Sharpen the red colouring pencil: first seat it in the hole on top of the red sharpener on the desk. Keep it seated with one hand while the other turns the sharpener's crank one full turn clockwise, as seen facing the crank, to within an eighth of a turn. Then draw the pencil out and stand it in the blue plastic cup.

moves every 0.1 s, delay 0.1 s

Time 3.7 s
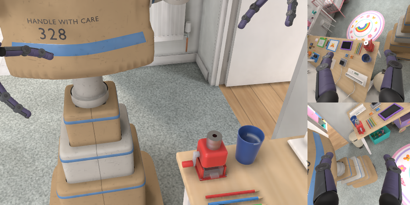C539 R436604392575564514483540410126t500426646i500574647e334581388 L568587434456565437452542577126t500575646i500426647e563556524

R499499501 L499498501
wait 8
L498499500t500499500i500501500
L497502497499501500500t500488500i500512500
L495507491497504500500
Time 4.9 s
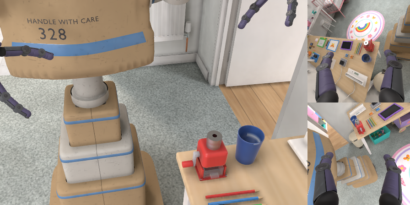C539 R436604392575564514483540410126t500426646i500574647e334581388 L568588434456565437452542577126t500574646i500426647e563556524

L491516479493509500500t500489500i500511500
L486526466489514500500t500493500i500510500
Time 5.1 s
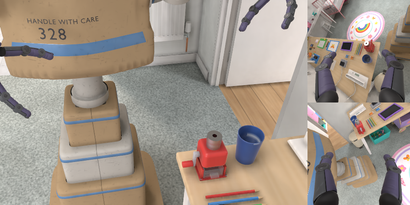C539 R436604392575564514483540410126t500426646i500574647e334581388 L567589432455563437454544577113t500565646i500435647e564558523

L484532457486518500500t500494500i500511500
L483533455485518500500t500495500i500511500
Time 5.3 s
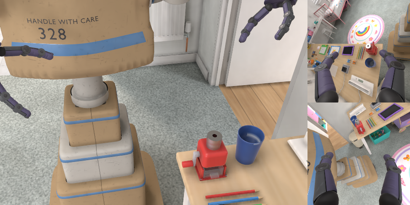C539 R436604392575564514483540410126t500426646i500574647e334581388 L564595425448558438462550578104t500561646i500440647e570563519

L482534454485518500500t500494500i500511500
L481533455485518500500t500493500i500511497
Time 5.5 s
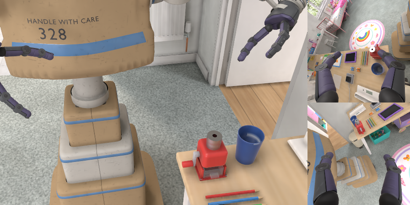C539 R436604392575565514483540410126t500426646i500574647e334581388 L560602415439552440473558577093t500557646i500447647e576567511

L481534455485518500500t500493500i500511493
L482533457486518499500t500492499i500512487
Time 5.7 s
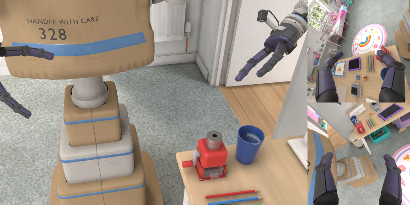C539 R436604392575565514483539410126t500426646i500574647e334581388 L556609405431545444484566573083t500553646i500454646e582571500

L483532462486520496500t500492497i500512486
L484529469487523492500t500492495i500511490
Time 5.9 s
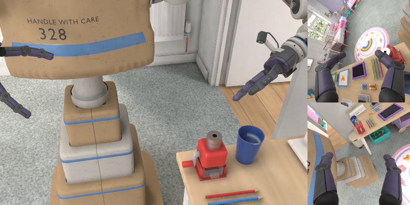C539 R436604392575565514483539410126t500426646i500574647e334581388 L553616396423540450494573568070t500549646i500462640e586574487

L484524479488525488500t500492492i500511495
L483521486489528485500t500490489i500509499
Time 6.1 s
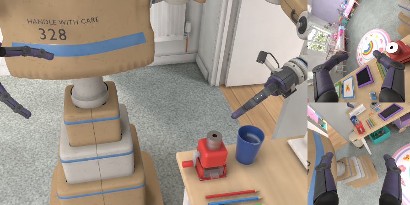C539 R436604392575565514483539410126t500426646i500574647e334581388 L550623389417539459508579560057t500543644i500469632e588579473

L483519489489529483500t500489489i500505500
L484518490489529482500t500491492i500504500
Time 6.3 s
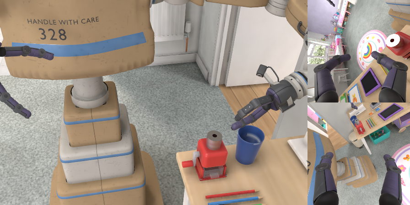C539 R436604392575565514483539410126t500426646i500574647e334581388 L546629386415545473527582550046t500537638i500475631e587581459

L485518490489529481500t500493496i500502500e475477440
L485518490489529481500t500495499
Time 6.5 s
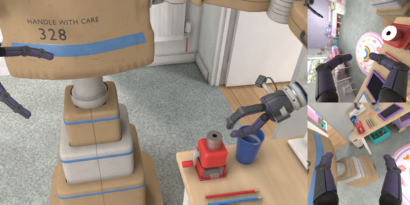C539 R436604392575565514483539410126t500426646i500574647e334580388 L543633384416553487547582535037t500530631i500477631e583578445

L484518490489530482500t500495500
L484519491489529482500t500495500
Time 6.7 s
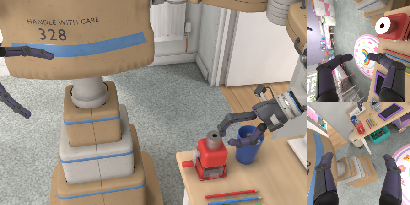C539 R436604392575565514483539410126t500426646i500574647e334580388 L540638381423563499563576516032t500527630i500478631e577573434

L484520491488529482500
L484520492489529482500
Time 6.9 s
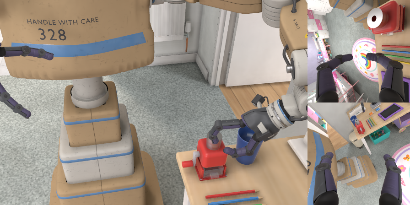C539 R436604392575565514483540410126t500426646i500574647e334580388 L537642379432573510573568495029t500524630i500479631e571570425

L486518493491528480500
L488517494493527479500
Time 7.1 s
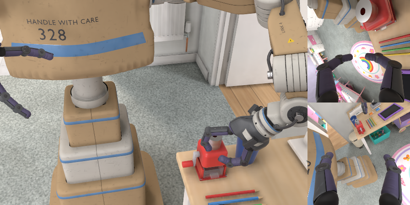C539 R436604392575565514483540410126t500426646i500574647e334580388 L535647378445582517578557474027t500522630i500479631e564568419

L493515496496525476500
L496514498499523473500
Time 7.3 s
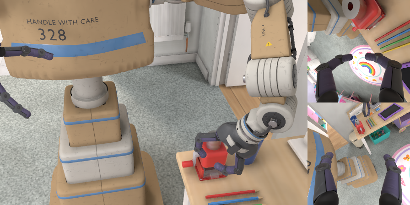C539 R435604392575565514483540410126t500426646i500574647e334580388 L533652376462590522578543455027t500522630i500479631e557565414

L497514498499522472500
L497515499499522472500
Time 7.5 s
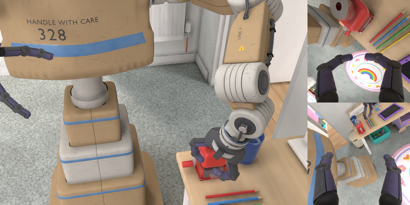C539 R435604392575564514483540410126t500426646i500574647e334580388 L532655375484595526576529441027t500522630i500479631e548564408

L498516500500521472500
L499517501500520474500
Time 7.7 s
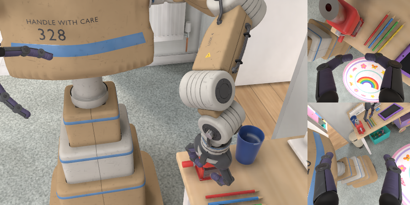C539 R435604392575564514483540410126t500426646i500574647e334580388 L533659375508596526569513429027t500522630i500479631e538564404

L503521503499514481500
L508525506499508489500
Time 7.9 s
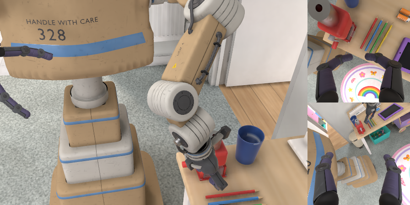C539 R435604392575564514483540410126t500426646i500574647e334580388 L533662374530593523559501419027t500522630i500479631e527566401

L511528508
L511527508500501499500
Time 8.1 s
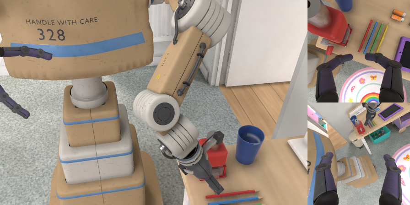C539 R435604392575564514483540410126t500426646i500574647e334580388 L534667375539590521554496416027t500522630i500479631e523571400

L508519506
L504509504
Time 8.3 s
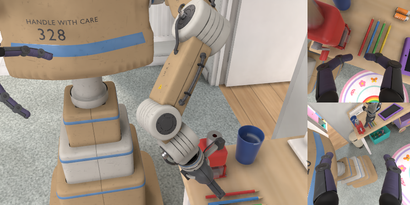C539 R435604392575564514483540410126t500426646i500574647e334580388 L537674376540589521553496415027t500522630i500479631e524575400

hold
L501500502
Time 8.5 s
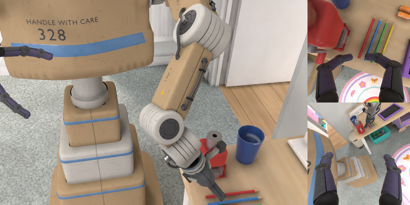C539 R435604392575564514483540410126t500426646i500574647e334580388 L538676377540589521553496415027t500522630i500479631e524577400

hold
hold
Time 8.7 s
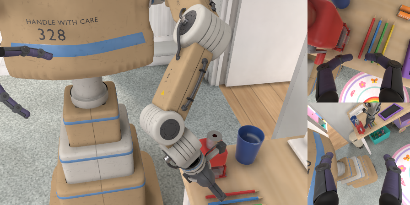C539 R435604392575564514483540410126t500426646i500574647e334580388 L538676377540589521553496415027t500522630i500479631e524577400

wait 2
L501498502
L501497503
hold
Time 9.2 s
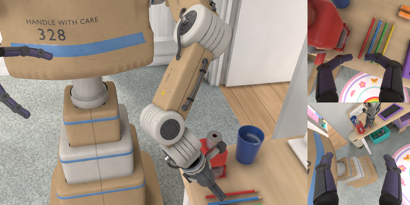C539 R435604392575564514483540410126t500426646i500574647e334581388 L538676377540589521553496415027t500522630i500479631e525577400

hold
hold
